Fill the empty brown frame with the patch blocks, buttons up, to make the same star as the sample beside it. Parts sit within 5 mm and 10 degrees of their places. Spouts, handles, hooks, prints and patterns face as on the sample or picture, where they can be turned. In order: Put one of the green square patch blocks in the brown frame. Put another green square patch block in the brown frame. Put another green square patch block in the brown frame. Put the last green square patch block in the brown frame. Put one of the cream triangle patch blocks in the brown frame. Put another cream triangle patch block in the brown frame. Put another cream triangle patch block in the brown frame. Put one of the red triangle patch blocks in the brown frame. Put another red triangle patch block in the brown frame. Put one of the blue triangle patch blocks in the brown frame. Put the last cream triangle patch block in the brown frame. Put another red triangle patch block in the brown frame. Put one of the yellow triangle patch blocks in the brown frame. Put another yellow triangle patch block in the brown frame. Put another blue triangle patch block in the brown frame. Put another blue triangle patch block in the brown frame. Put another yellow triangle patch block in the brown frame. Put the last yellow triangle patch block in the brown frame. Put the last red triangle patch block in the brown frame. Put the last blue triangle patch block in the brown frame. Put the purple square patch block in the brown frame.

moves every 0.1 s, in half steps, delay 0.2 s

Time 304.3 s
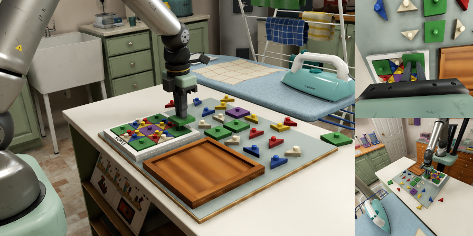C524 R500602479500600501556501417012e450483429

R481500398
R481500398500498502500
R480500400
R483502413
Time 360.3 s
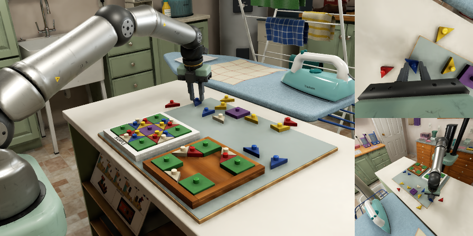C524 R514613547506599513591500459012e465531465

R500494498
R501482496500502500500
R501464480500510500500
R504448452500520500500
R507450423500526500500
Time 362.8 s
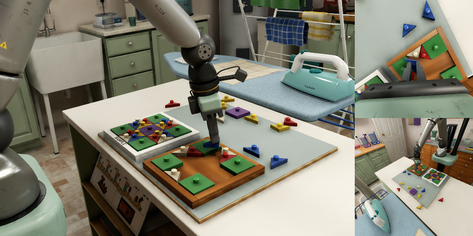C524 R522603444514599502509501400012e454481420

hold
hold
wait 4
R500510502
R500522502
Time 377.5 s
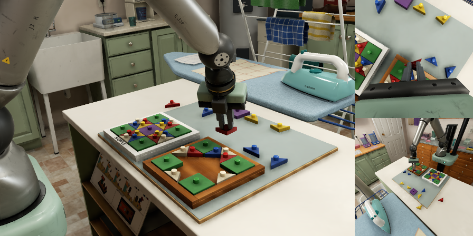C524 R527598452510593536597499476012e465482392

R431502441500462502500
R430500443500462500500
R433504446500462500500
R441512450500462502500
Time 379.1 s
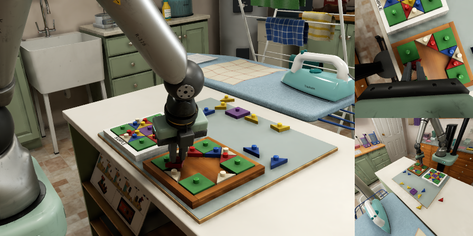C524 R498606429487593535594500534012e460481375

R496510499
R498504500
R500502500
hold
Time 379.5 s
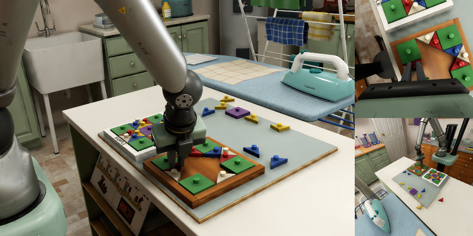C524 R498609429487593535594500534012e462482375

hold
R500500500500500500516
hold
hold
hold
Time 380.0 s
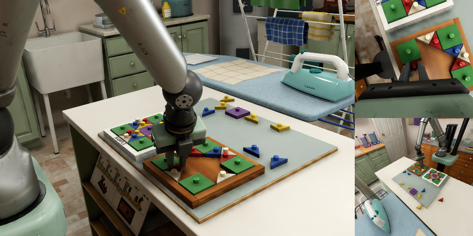C524 R498609429487593535594500534028e462482375

R502494500
R501484502
R509474513496508501500
R526470529493522502500
R541476550491530504500
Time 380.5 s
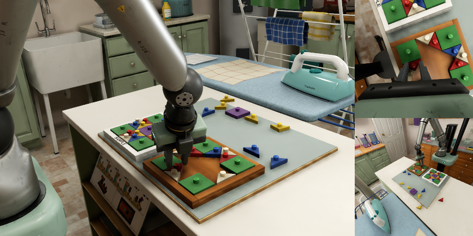C524 R498607429488593535594500533028e460480377

R554488563489532503500
R560498573489534503500
R559502575489534503500
R559502575489534501500
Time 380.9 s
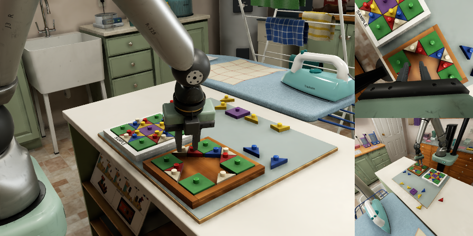C524 R508603441493595530599504511028e463481389

R561500576491534502500
R562500574491532502500
R560500573489532503500
R560500573489534503500
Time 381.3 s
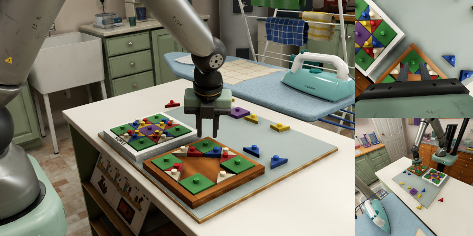C524 R521603458497597524599506485028e470487405

R558502573489534501500
R560502573489534501500
R559500575489534501500
R560500573491534502500
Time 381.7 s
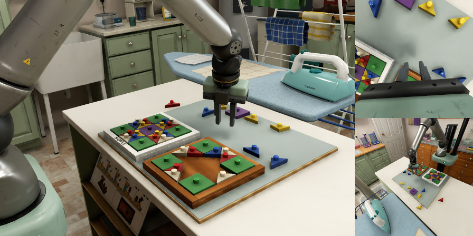C524 R535603474500599515591506460028e475497421

R560500573491532502500
R558508571489532501500
R555518568489534501500
R546524555491530502500
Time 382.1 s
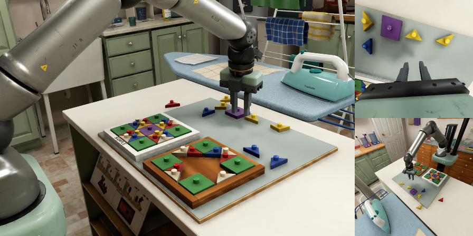C524 R548603491501600507578504438028e481514437

R532522537494526500500
R517514521496518499500
R508504510
hold
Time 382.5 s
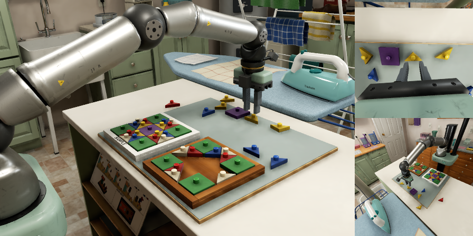C524 R556608501500600500563500422028e485535447

R500498498500500500500
hold
hold
R500512500
R500522500
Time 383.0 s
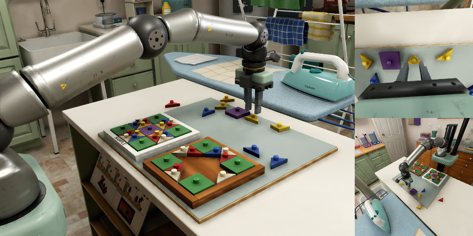C524 R556608502500600500561500421028e485536447

R500524500
R502518500
hold
R500502500
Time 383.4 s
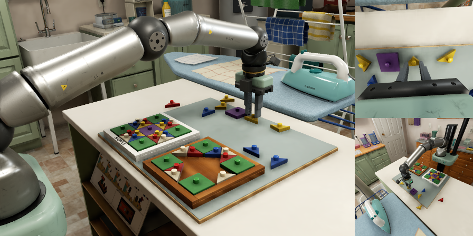C524 R556612502500600500561500421028e486538447

R500498500500500500472
R500500500
hold
hold
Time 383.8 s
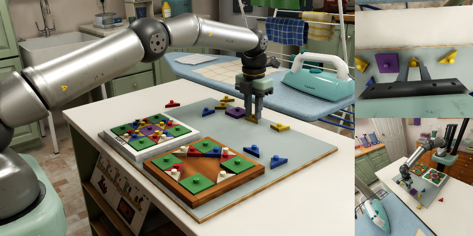C524 R556613502500600500561500421028e486538447

hold
hold
R500498500
R499488498
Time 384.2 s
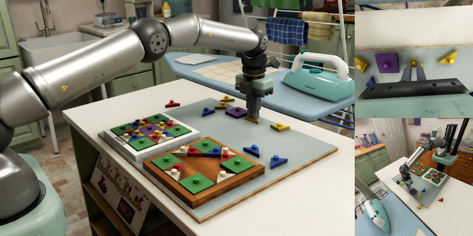C524 R556613502500600500561500421012e486538447

R496474493
R484456473
R472446449500502500500
R461456428
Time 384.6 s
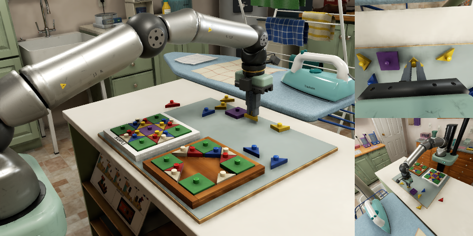C524 R555608499500600500561500421012e484530445

R451480417
R448494412500502502500
R448498412
R450500413500502502500
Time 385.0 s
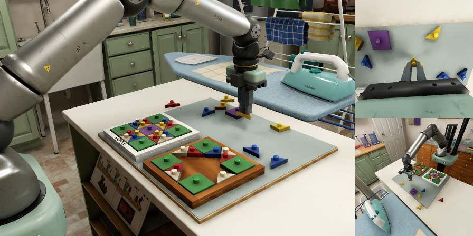C524 R545602481500600500560500420012e477506434

R450500413
R449500410500502500500
R448500412
R450500413498502501500
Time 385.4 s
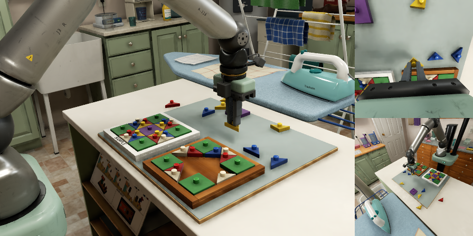C524 R534602462500600501559500419012e469492424

R454502416498502501500
R459502425
R466504440500502500500
R478508463
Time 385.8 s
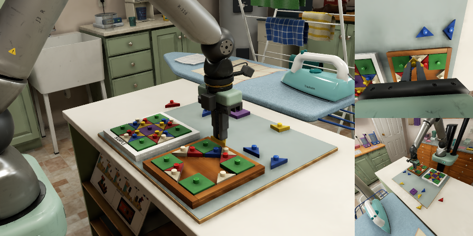C524 R524602443500600500558500419012e462484414

R492508483
R499506496
hold
hold
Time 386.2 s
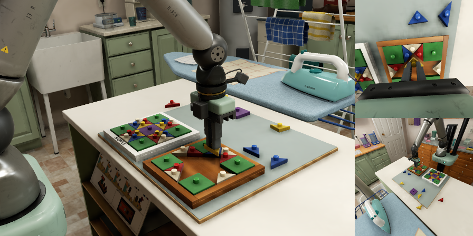C524 R521603438500600500558500418012e460482412

hold
R498512501
R498524501500500502500
R501528502
R503524503
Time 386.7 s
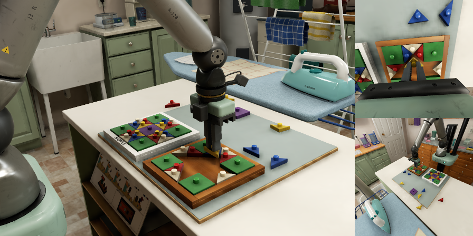C524 R521606438500600500558500418012e462483413

R504518501
R504510501500500500516
R502504500
hold
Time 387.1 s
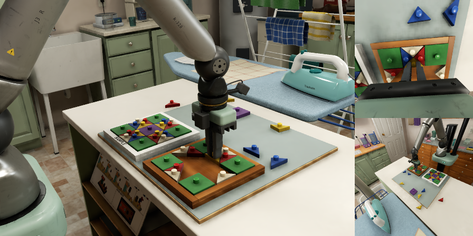C524 R522610439499600500558500418014e465485414

hold
R500498500
R500488500
R501478502
R514468512500508498500
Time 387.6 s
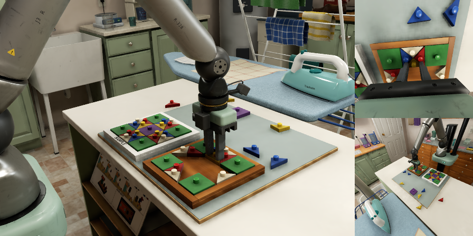C524 R521609439499600500558500418028e464485414

R531464524501518496500
R553478545501524494500
R571492562501528494500
R581500570501528494500
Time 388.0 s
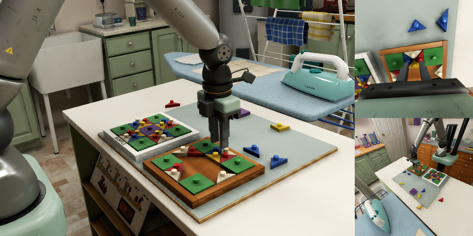C524 R528603444502600501548500412028e464486416

R582500573501528494500
R583500571501528494500
R585502571502528492500
R583502571502528492500
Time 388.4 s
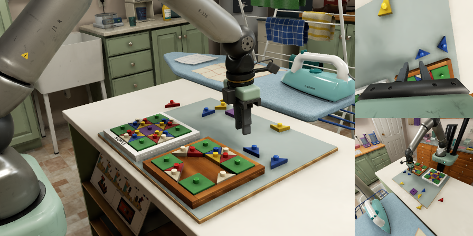C524 R546602460506600500527499404028e473497427

R583502571501528494500
R580512566501528494500
R573524560502528492500
R554524545502524492500
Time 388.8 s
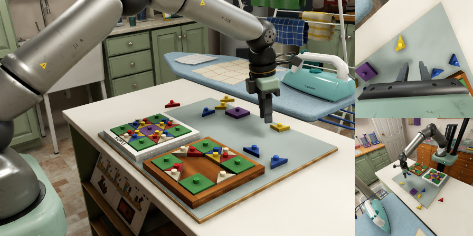C524 R564604476510599499506499400028e482516438

R534520529501518494500
R517510513503510497500
hold
hold
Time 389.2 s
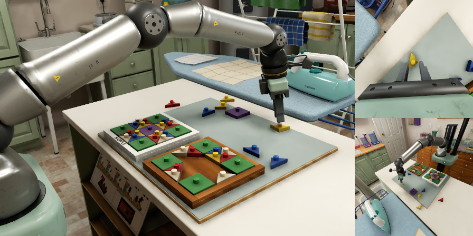C524 R573608483513599499492500400028e487530442

R500500500
R500502500
R500510500
R500520500498502500500
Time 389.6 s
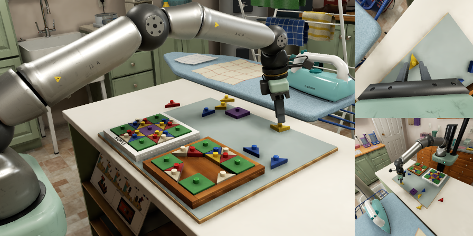C524 R573608483514599499492500400028e487530442

R500524498
R500518500
R500510500
hold
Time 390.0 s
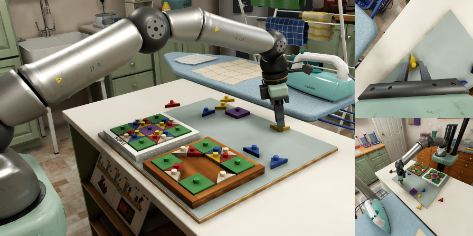C524 R573612483514599498491499400028e487532442

hold
R500498500500500500472
hold
hold
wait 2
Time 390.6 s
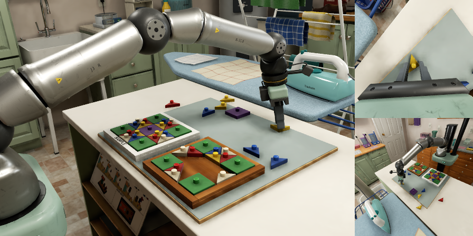C524 R573613483514599498491500400028e487532443

hold
hold
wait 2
R499488498
R493474494500502500500
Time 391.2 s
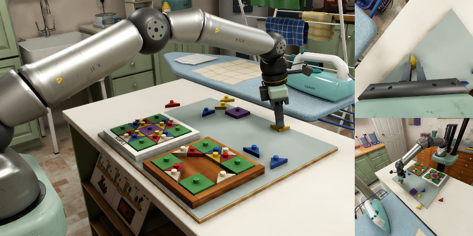C524 R573613483514599498491500400012e487532443

R474456479500508500500
R452448461500516500500
R433456446500520500500
R421478436500518500500
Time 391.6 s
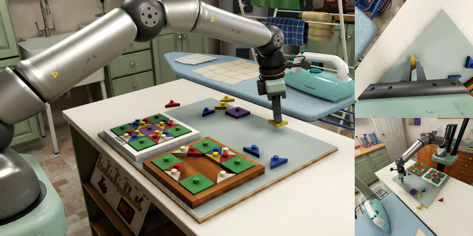C524 R567604478514599498484500401012e482519441

R419494432500518502500
R416498433500520502500
R419502432500520502500
R418500433500518502500
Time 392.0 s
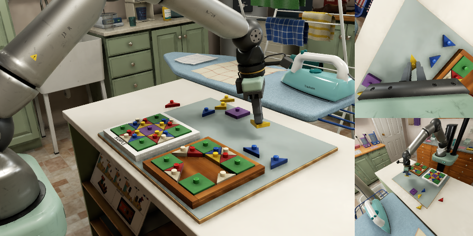C524 R550601464514599496470501405012e469499436

R419500432498518501500
R418500433498518501500
R418500433500520500500
R418502433500520500500
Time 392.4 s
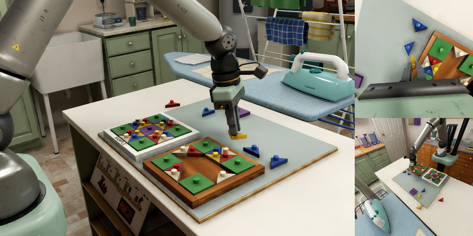C524 R531601449513599494457500410012e457487429

R419500432500518502500
R421500436500518502500
R430502443500520502500
R444506454500518502500
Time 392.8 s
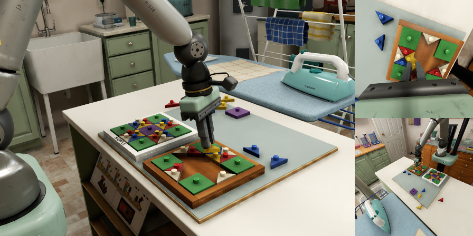C524 R514601434512599493444501417012e446478422

R466508473500512500500
R485508488500506500500
hold
R500502498
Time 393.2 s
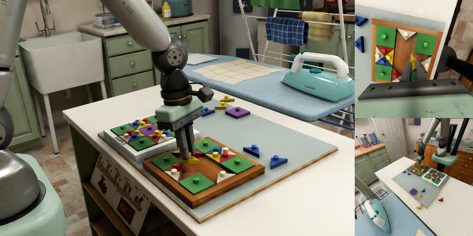C524 R505603427511599492436501423012e442475419

hold
hold
R500510502498502500500
R500522502
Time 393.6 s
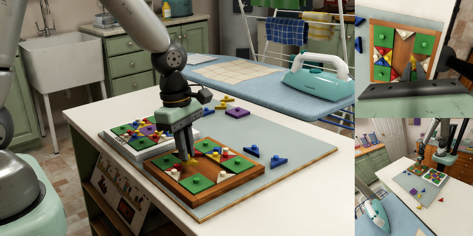C524 R505603427511599492436500423012e442475419

R498528501
R496526499
R496518501
R498512501500500500516
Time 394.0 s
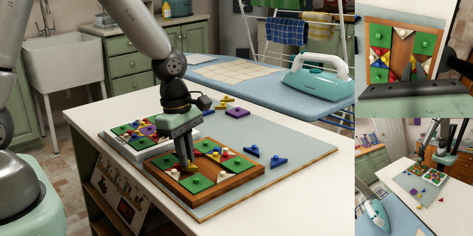C524 R505608427511599491435500424012e445478422

hold
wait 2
R500498500
R502488500
R506478501500502500500
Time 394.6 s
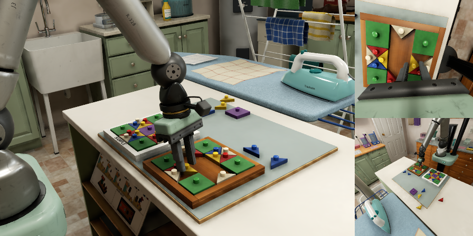C524 R504610427511599491435500424028e446478423

R528470505503508503500
R556468508505512505500
R580480510505512505500
R595492516505512503500
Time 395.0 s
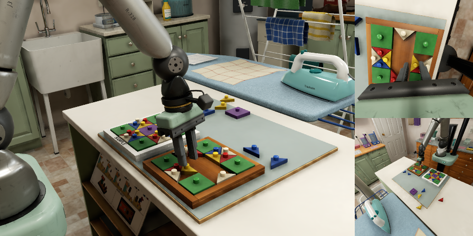C524 R509604428509599492432500426028e446478421

R601500516505514503500
R602502514505514503500
R601502516505514503500
R599502515505514503500
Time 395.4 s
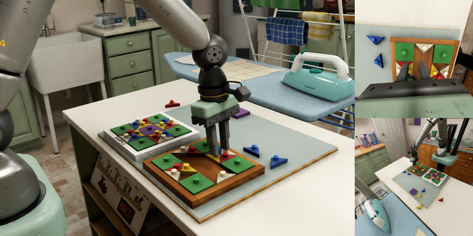C524 R530603431505600495425500434028e461487425

R595512514505514503500
R587524514505512503500
R565528511504510501500
R540522506504510501500
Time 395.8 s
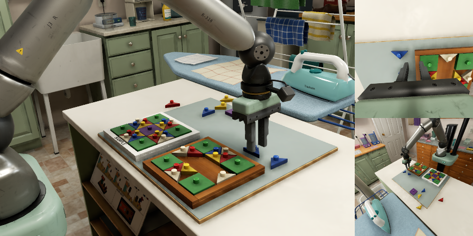C524 R551605434501600498418500442028e476500427

R518510503
hold
hold
hold
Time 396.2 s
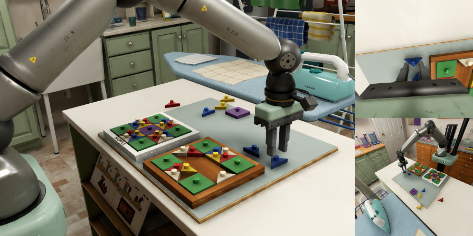C524 R559609436499600500415499447028e481506427

R500512500
R500522500500500498500
R500522500
R500516500
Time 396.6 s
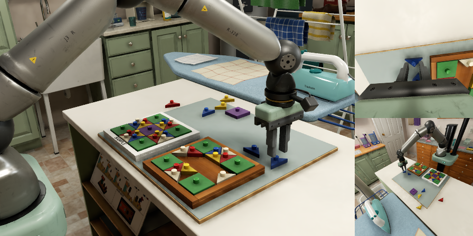C524 R559610436500600500415500447028e481506427

R500510500
R500504500
hold
R500500500498500500472
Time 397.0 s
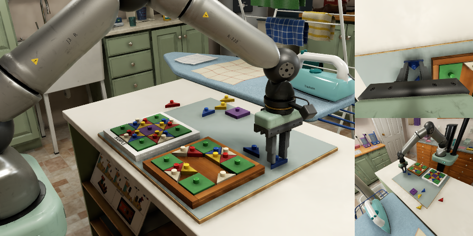C524 R559613436500600500415501447028e482507427

hold
R500500500500500500500
hold
R498494500
